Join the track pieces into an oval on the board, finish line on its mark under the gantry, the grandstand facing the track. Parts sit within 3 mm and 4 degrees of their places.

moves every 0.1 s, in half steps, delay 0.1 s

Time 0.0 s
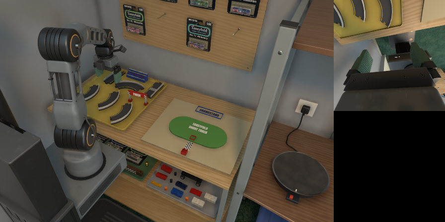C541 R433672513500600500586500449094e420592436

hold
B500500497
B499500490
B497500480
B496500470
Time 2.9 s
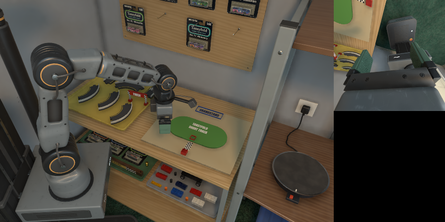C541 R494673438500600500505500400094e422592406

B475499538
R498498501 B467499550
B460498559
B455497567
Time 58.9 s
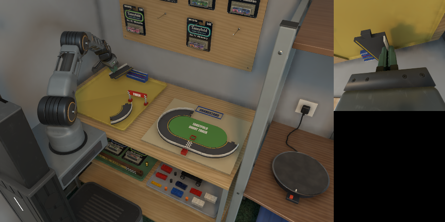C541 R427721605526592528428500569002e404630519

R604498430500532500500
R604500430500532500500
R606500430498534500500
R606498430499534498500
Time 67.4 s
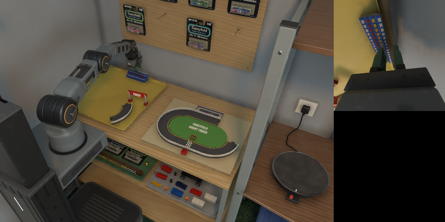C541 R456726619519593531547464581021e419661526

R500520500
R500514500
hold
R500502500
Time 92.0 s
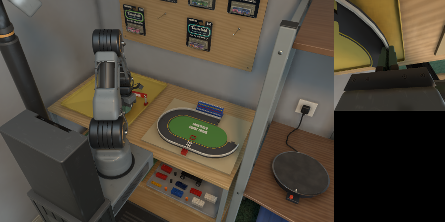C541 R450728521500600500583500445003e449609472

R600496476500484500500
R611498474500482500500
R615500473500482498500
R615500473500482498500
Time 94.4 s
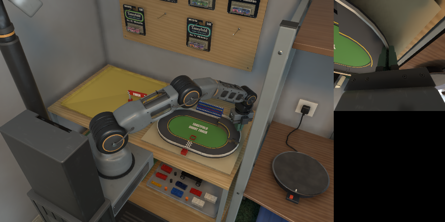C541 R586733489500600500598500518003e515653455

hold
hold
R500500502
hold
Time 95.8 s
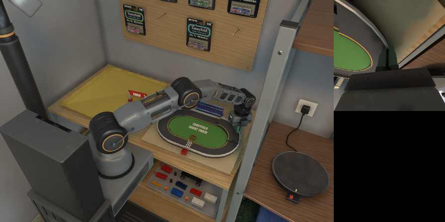C541 R585735489500600500598500519003e515653456

hold
R500500500500498500500
hold
hold
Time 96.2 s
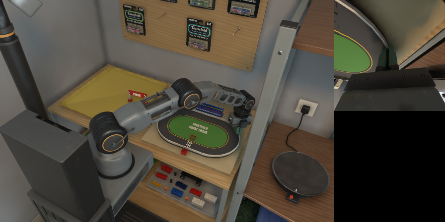C541 R585737489500600500598500520003e515654456

R500500500500500500511
hold
hold
hold
hold
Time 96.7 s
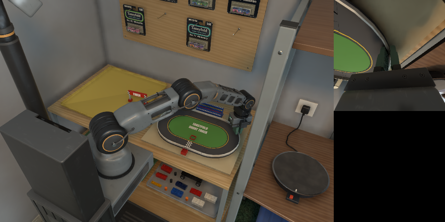C541 R585737489500600500598500520014e515654456

hold
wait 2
R500480500
R495458503500504500500
R474444515500514500500
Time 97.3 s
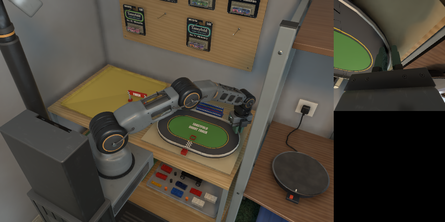C541 R585732489500600500598500518014e514651455

R449442527500524500512
R426448538500536500500
R407460546500546502500
R398474552500550502500
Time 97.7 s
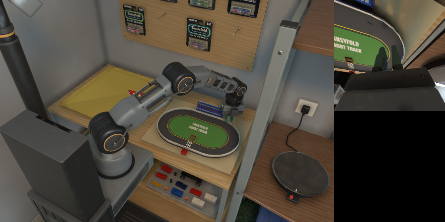C541 R569721497500600500600500492017e505633458

R395482554500550500500
R395488554500550500500
R395492554500552502500
R395494554500552502500
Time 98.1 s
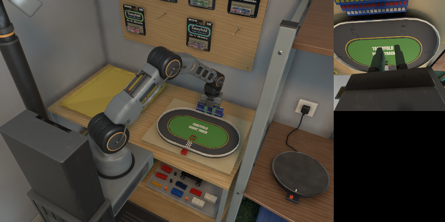C541 R546719509501600500589500455026e493622463

R396496552500550500500
R396498552500550500500
R397500554501552502500
R397500554501552502500
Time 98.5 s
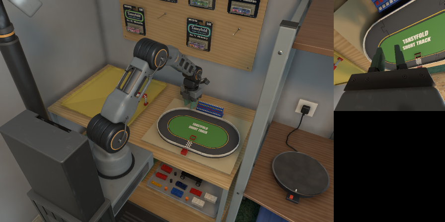C541 R523718521501600500565500424026e481617468

R395500554500552502500
R395500554500552500500
R395500554500552500500
R396500552500552502500
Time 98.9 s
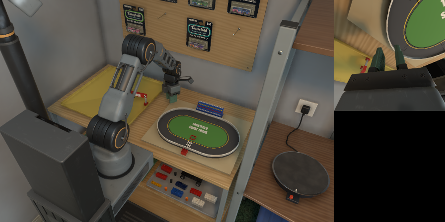C541 R499718533501600500531500405026e470616474

R398500552501552502500
R397500554502552500500
R397500554500550500500
R402500551500548502500
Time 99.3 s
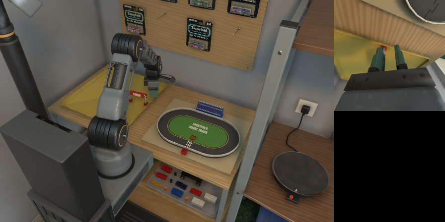C541 R476718545501600500493500400026e460618479

R410500545501546502500
R428500537502536500500
R449502527500526500500
R472504514500514502500
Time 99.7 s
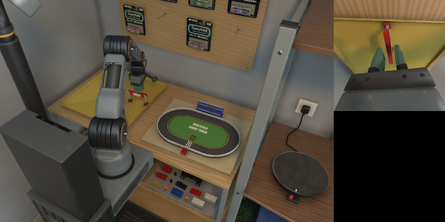C541 R460718553501600500465501406026e452621484

R493506504
hold
hold
hold
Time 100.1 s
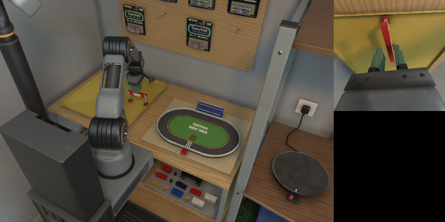C541 R459719554500600501464500407026e452622484

R500514500500500498500
R500528500
R500532500
R502526500
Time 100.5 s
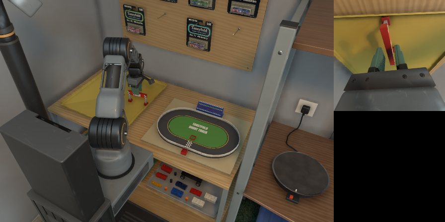C541 R459724554501600501464501407026e452624486

R500520500
R500514500
R500508500
hold
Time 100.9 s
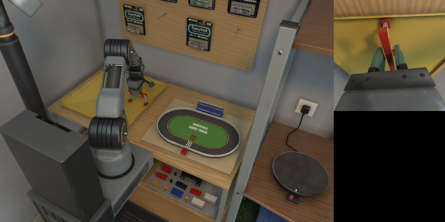C541 R459727554501600501464501407026e452626487

hold
R500500500500500500483
hold
hold
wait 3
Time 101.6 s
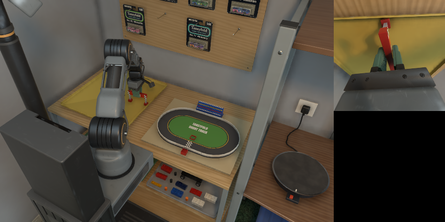C541 R459727554501600501464501407014e452626487

R500498500
R500492500500500500495
R500482500
R500474498
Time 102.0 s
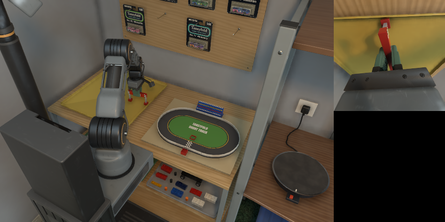C541 R459725554501600501464501407013e452625486

R500468498
R500468500
R500474500
R500486500
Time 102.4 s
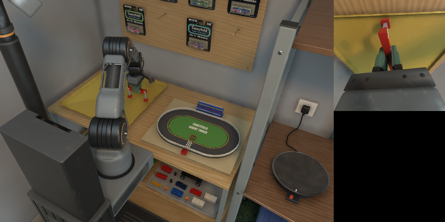C541 R459719554501600501464501407013e452622484

R500496500
hold
hold
R512498484500508500500
R526496467500520500500
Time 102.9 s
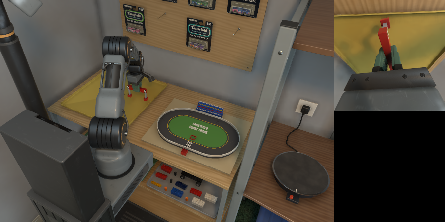C541 R460718552501600501461501408013e452621483

R541496448500530500500
R551498432500538500500
R562498418500546500500
R568498411498552500500
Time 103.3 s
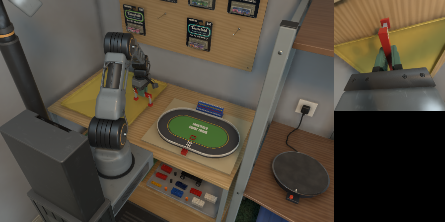C541 R471718538500600501437501422013e457613475

R568498409498552500500
R568500409500552500500
R571500407500554500500
R571500407498552500500
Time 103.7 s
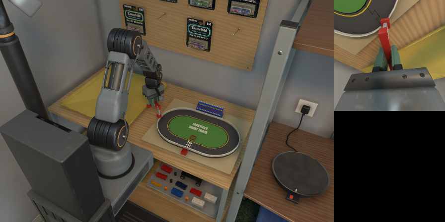C541 R486718518500600501411501454013e464606465

R568500409498552500500
R570498409498552500500
R571498407498552500500
R570500409500552500500
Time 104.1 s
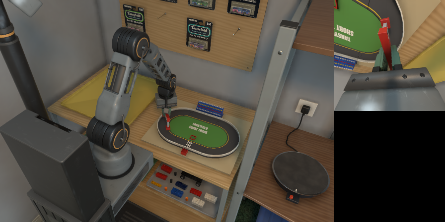C541 R502718497500600500400500492013e470602455

R570500409500554500500
R570500409498552500500
R567500413498550500500
R561502422499544498500
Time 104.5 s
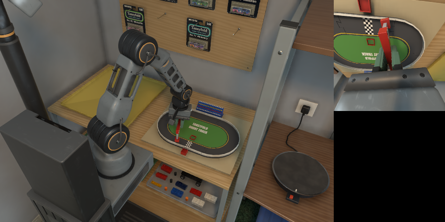C541 R516718477499600501405499532013e476601446

R546508443499532498500
R528514466498520500500
R514514485500510500500
R505510497
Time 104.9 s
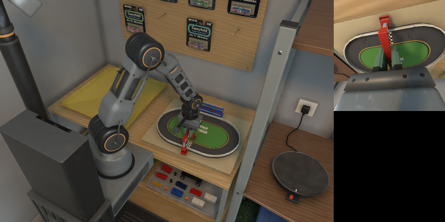C541 R523721468500600500412500548013e481602443

hold
hold
R500500500
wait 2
R500502500
R500504500500498500500
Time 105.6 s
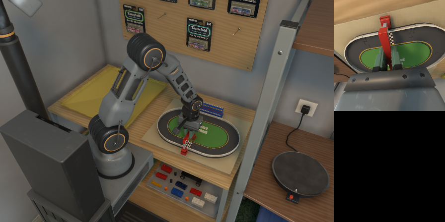C541 R523721469500600501412500548013e481603443

hold
R500502500
R500504500
R500508500
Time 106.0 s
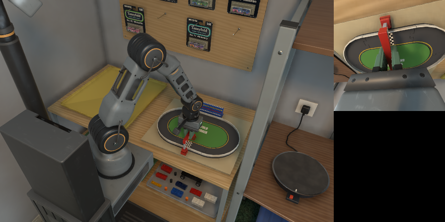C541 R523722469500600501412500547013e482603444

R500510500
R500510500
hold
hold
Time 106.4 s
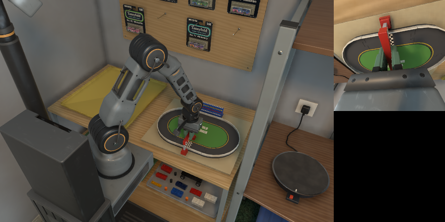C541 R524724469500600501412500548013e483604444

R500500500500500500514
hold
hold
hold
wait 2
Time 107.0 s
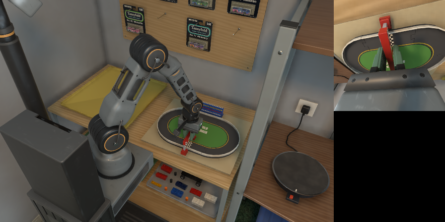C541 R523724469500600501412500548027e483604444

hold
hold
R500496500
R500480500
R500460500500500500540
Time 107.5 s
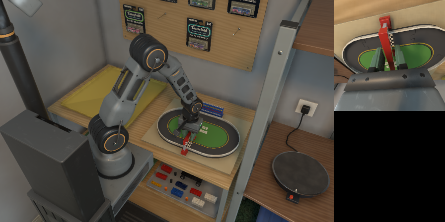C541 R523723469500600501412500548027e482603444

R499436498500500500540
R497418497500500500540
R489408493500500502540
R482410490500500502532
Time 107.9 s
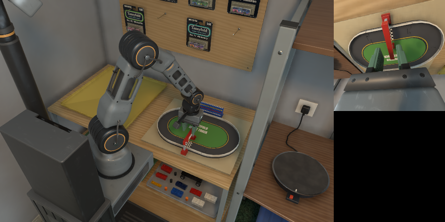C541 R523708468500600501412500548042e471596437

R473434484
R470460481
R478482487
R487494493
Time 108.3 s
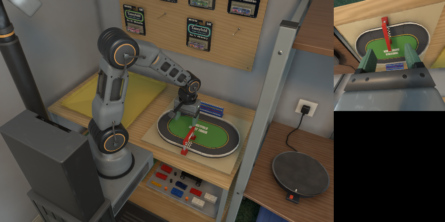C541 R517695465500600501412500548070e460592430

hold
hold
hold
hold
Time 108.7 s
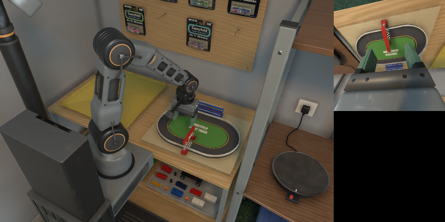C541 R516695464500600501412499548070e459592430

hold
hold
hold
hold
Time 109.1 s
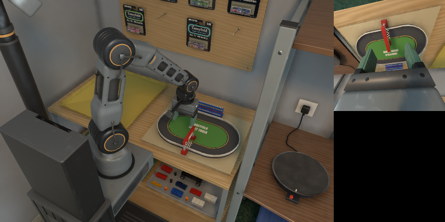C541 R516695464500600501412499548070e459592430

hold
hold
hold
hold
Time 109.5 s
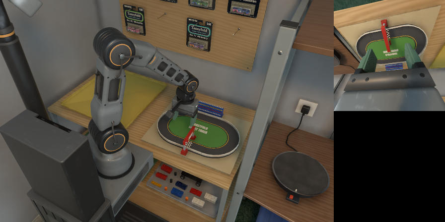C541 R516695464500600501412499548070e459592430

done
